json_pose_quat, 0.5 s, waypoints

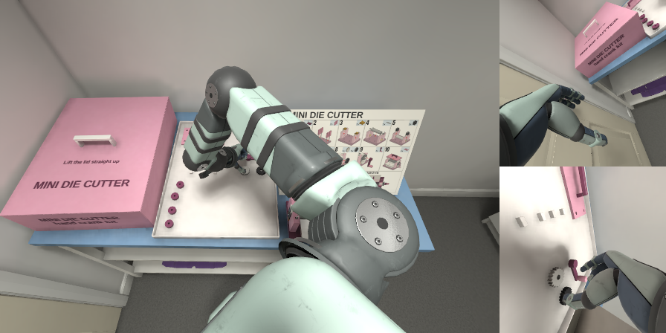R 452 -367 60, -35 -35 -87, 70 -71 0, 33, tips 13 8 104, 13 70 105, 5 37 62, -9 34 56. L 390 409 247, 3 -2 -100, -94 35 -4, 73, tips 13 3 105, 17 -82 106, 4 -82 105, -11 -82 102. Base. Head -45 56. Camera 105 -49 740, 39 -40 -83, -71 -71 0
{"right": {"position": [0.452, -0.367, 0.060], "rotation": [0.098, 0.895, 0.367, -0.235], "gripper": 0.033, "thumb": [0.013, 0.008, 0.104], "index": [0.013, 0.070, 0.105], "middle": [0.005, 0.037, 0.062], "ring": [-0.009, 0.034, 0.056]}, "left": {"position": [0.390, 0.409, 0.247], "rotation": [0.009, -0.572, 0.820, -0.017], "gripper": 0.073, "thumb": [0.013, 0.003, 0.105], "index": [0.017, -0.082, 0.106], "middle": [0.004, -0.082, 0.105], "ring": [-0.011, -0.082, 0.102]}, "base": [0.000, 0.000, 0.000], "head": [-0.784, 0.978]}

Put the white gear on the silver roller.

{"right": {"position": [0.450, -0.372, 0.016], "rotation": [0.101, 0.892, 0.369, -0.241], "thumb": [0.013, 0.009, 0.104], "index": [0.013, 0.069, 0.105], "middle": [0.005, 0.037, 0.063]}, "left": {"index": [0.017, -0.081, 0.106], "ring": [-0.011, -0.083, 0.102]}}
